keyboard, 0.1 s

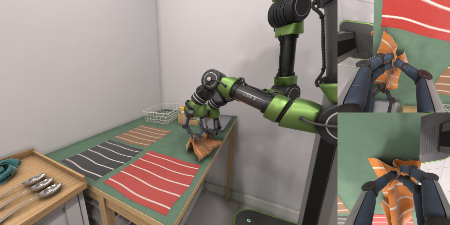R 192 308 746, -5 100 2, 82 5 -57, 0, tips 0 -2 145, 12 19 145, -12 9 148. L 100 258 605, 0 100 0, -90 0 44, 0, tips 0 8 142, 12 -9 145, -12 -8 145. Base. Camera 1127, -1 25 97, 100 4 0

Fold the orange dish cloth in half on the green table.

R> r5 w2 L> r2 w1
